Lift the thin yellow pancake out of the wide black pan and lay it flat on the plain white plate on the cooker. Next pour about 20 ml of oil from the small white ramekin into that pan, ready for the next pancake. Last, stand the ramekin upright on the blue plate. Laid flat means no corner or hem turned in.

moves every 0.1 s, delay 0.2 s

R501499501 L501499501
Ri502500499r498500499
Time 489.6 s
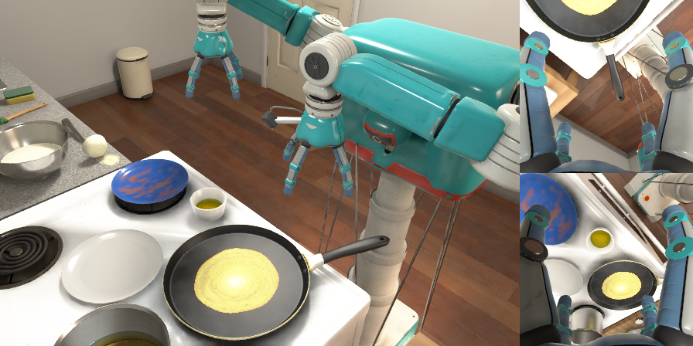C537 R477607481499600500567500426126t500427623i572500623m500572623r428500623e476566552 L527618408500600500433500574126t500573623i573500623m500427623r427500623e587579369

Ri509500496r491500496
Ri512500494r488500494
Ri519500488r481500488
Ri515500490r485500490
Ri511500492r489500492
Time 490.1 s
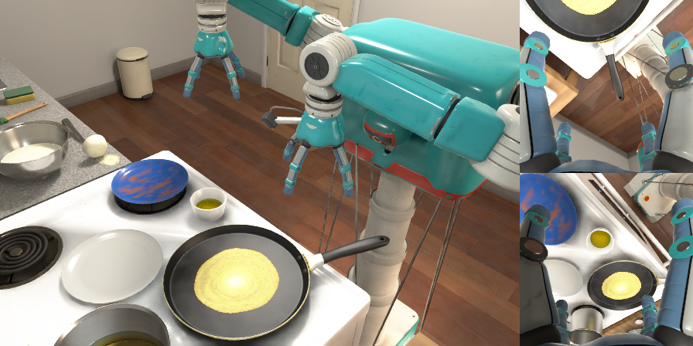C537 R477607481499600500567500426126t500427623i581500619m500572623r419500619e476566552 L527618408500600500433500574126t500573623i573500623m500427623r427500623e587579369

Ri506500495r494500495
hold
Rt500501500m500499500
R501500495500502500500t500509500m500491500 L505498498e505496497
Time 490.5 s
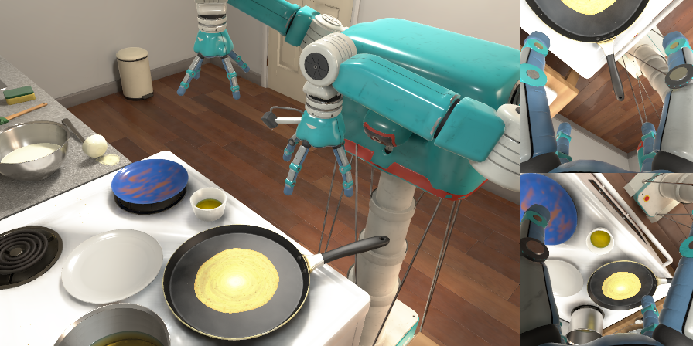C537 R477607481499600500567500426126t500427623i595500610m500572623r405500610e476566552 L527618408500600500433500574126t500573623i573500623m500427623r427500623e587579369

R500502486500506500500t500512500m500488500 L513498493e514490492
R500505475500510500500t500511500m500489500 L523499487e523491486
R500508466500514500500t500508499m500490499 L532499482
R500509461500517500500t500506500m500490500 L536499480
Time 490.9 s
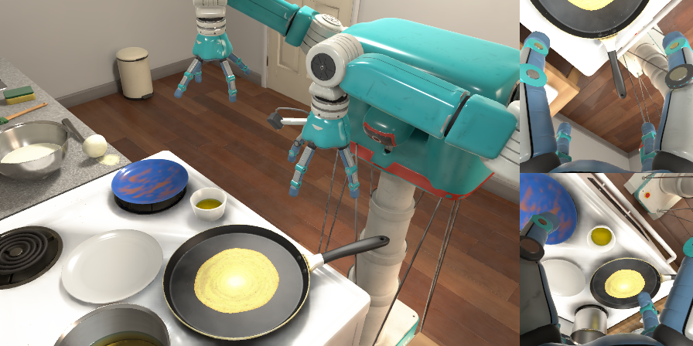C537 R476608477500600500562500422112t500437624i596500609m500562624r404500609e475566549 L531617406500600500433500574126t500573623i573500623m500427623r427500623e590577368

R500509459500518500500t500505500m500489500 L537499479
R500509459500517501500t500506500m500488500 L537499480
R500510460500517501500t500507500m500489500 L537498480
R500510460499517500500t500508500m500489500 L537498480
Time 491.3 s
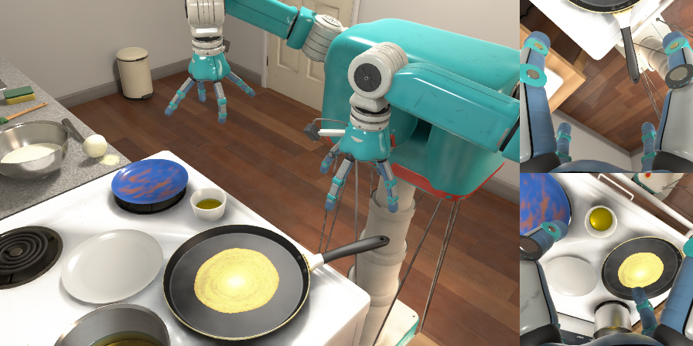C537 R476612460500600500541500409092t500445623i596500609m500550623r404500609e473567533 L546618397499600500433499574126t500573623i573500623m500427623r427500623e604576359

R500509460499517500500t500508500m500488500e505501462 L537499480
R500509460500517500500t500507500m500488500 L537499480
R500509460500517501500t500507500m500488500 L537498480
R500510460499516501500t500511500m500494500 L537499480
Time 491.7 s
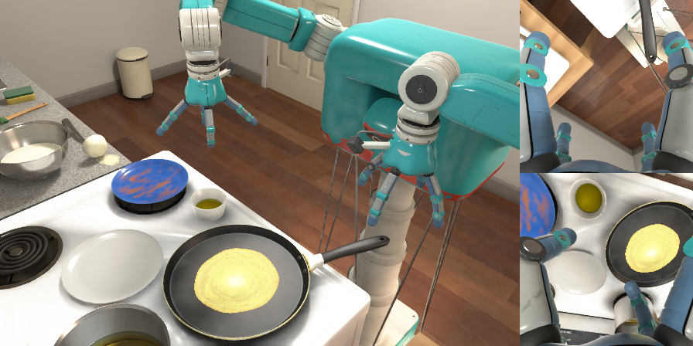C537 R475616444500600500520500402072t500454623i596500609m500539623r404500609e473568515 L559618389499600500433499574126t500573623i573500623m500427623r427500623e621577352

R499510459499517500500t500512500m500495500 L537499480
R499512459500516500500t500512500 L537499480
R500515458500514500500t500506498i499500501m500487496r501500501 L537498479
R500518462499510501500t500503500i501500500m500499500r499500500 L534498481
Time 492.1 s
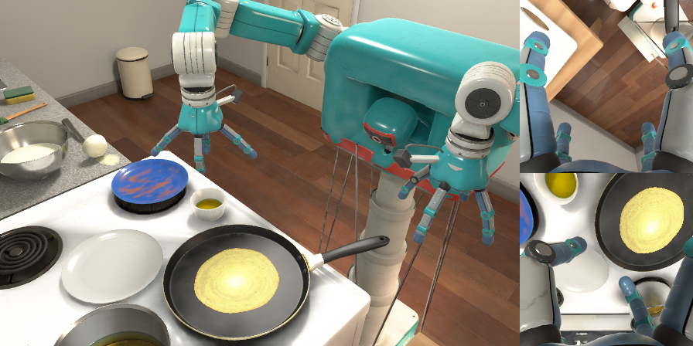C537 R473622424500600500491500400048t500467623i596500609m500528624r404500609e478571498 L577618378499600500433499574126t500573623i573500623m500427623r427500623e641578351

R500518470499506501500t500502500 L528499485
R500516479t500501501 L521499490
R500512485499501500500 L515498493
R500506491 L509498496
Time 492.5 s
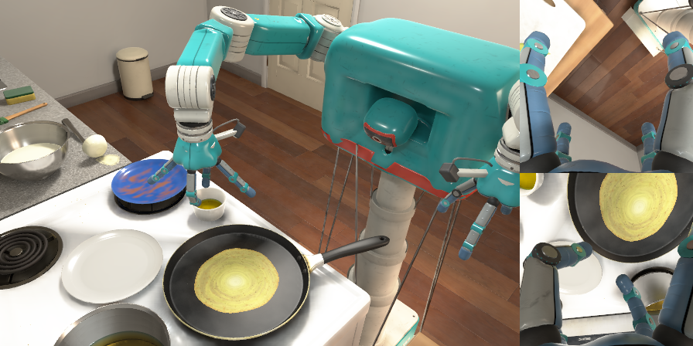C537 R473630409500600501478501402040t500472623i596500609m500525623r404500609e486578480 L590618370499600500433500574126t500573623i573500623m500427623r427500623e659578354

Rm500501500 L504499499
hold
hold
hold
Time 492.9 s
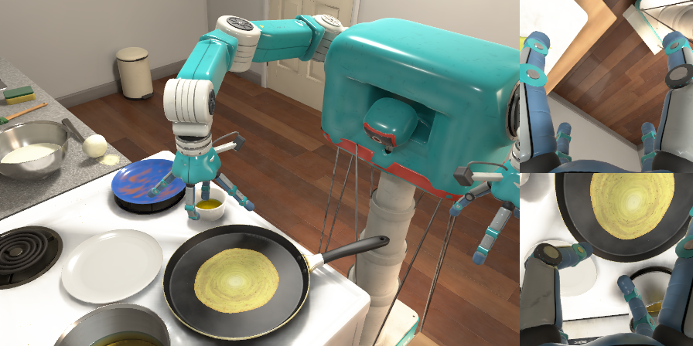C537 R473633405500600500478500403041t500472623i595500610m500527623r405500610e489581475 L593618368500600500433500574126t500573623i573500623m500427623r427500623e664577355

hold
hold
R501497501 L501497501
hold
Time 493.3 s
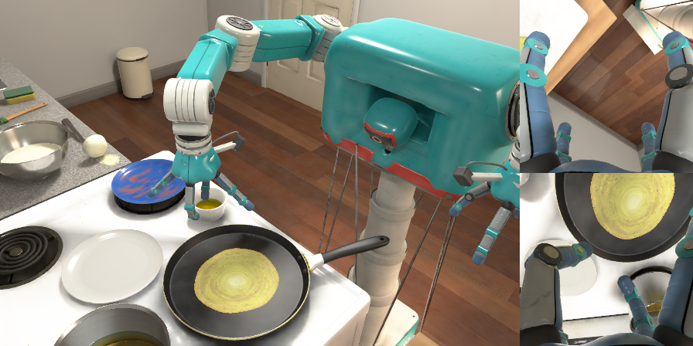C537 R473633405500600500478500403041t500472623i595500610m500527623r405500610e489581476 L593618368500600500433500574126t500573623i573500623m500427623r427500623e664577355

hold
hold
R501499501
R501503501e498509500 L501503500e500506500
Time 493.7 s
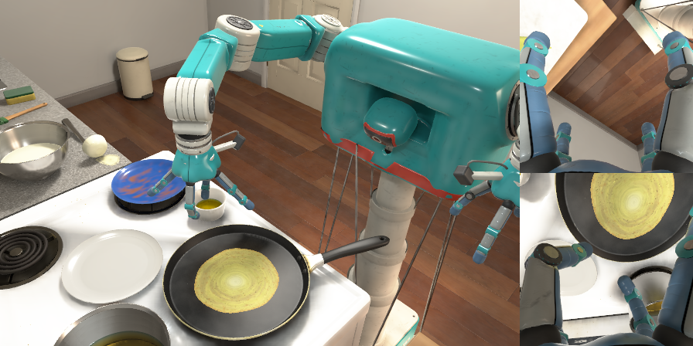C537 R473632405500600500478500403041t500472623i595500610m500527623r405500610e489581476 L593617368500600500433500574126t500573623i573500623m500427623r427500623e664577355

R501510501e497523500 L501510500e499517498
R501518501e496534499 L500518501e497528496
R500523500e496539499 L500523501e497533495
R500526500e497538499 L501526501e498532496
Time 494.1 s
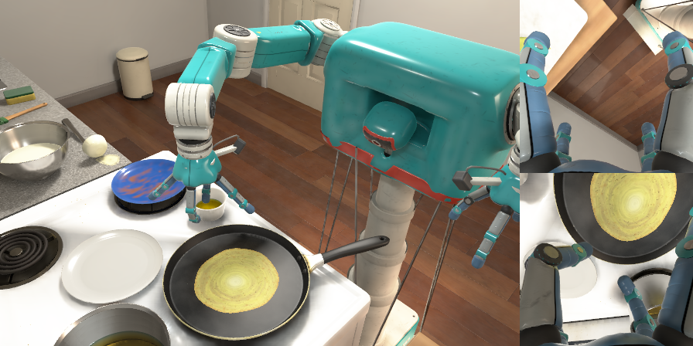C537 R473636405500600500478500403041t500472623i595500610m500527623r405500610e488586476 L593621368500600500433500574126t500573623i573500623m500427623r427500623e664580355

R501522501e498533499 L501523500e499528497
R501519501e499529499 L501519501e498526498
R501519500e499529499 L500519501e498526498
R501521501e499531498 L500521501e497528497
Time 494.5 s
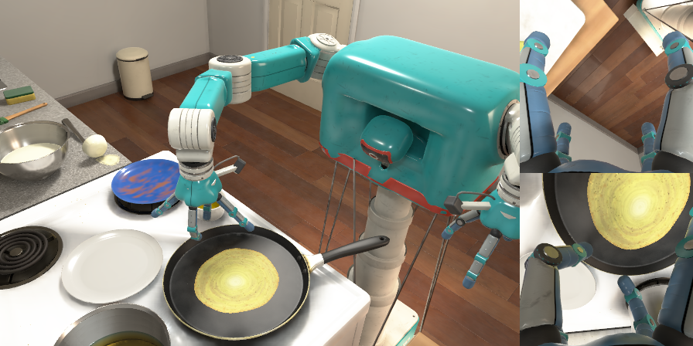C537 R473647405500600500478500403041t500472623i595500610m500527623r405500610e487601476 L593632368500600500433500574126t500573623i573500623m500427623r427500623e663594354

R501517501e499527499 L501518500e497525498
R501517501e499527499 L501517501e498525498
R500518501e499529498 L501518501e497526498
R500517500e500529497 L501517501e496528497
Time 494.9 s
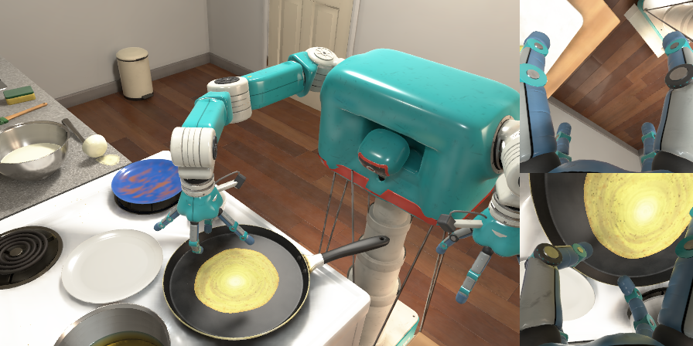C537 R473656405500600500478500403041t500472623i595500610m500527623r405500610e486614475 L593640368500600500433500574126t500573623i573500623m500427623r427500623e662605352

R500512500e500526497 L501512500e495525497
R501504501e501517497 L501505501e496517497
Re501507500
hold
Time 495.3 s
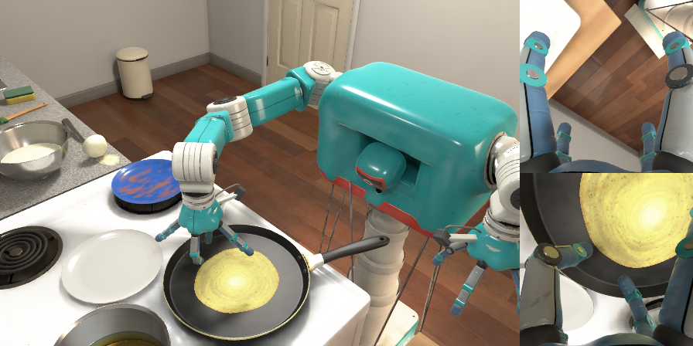C537 R473663405500600500477500403041t500472623i595500610m500527623r405500610e486626474 L593647368500600500433500574126t500573623i573500623m500427623r427500623e660616351

hold
L500500500
R500500500
R498509498
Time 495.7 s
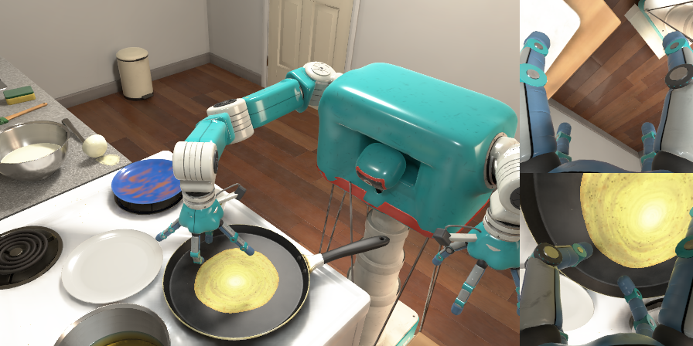C537 R473662405500600500478500403041t500472623i595500610m500527623r405500610e486627474 L593647368500600500433500574126t500573623i573500623m500427623r427500623e660618351

R496522494
R495527494
R497524496
R499514499
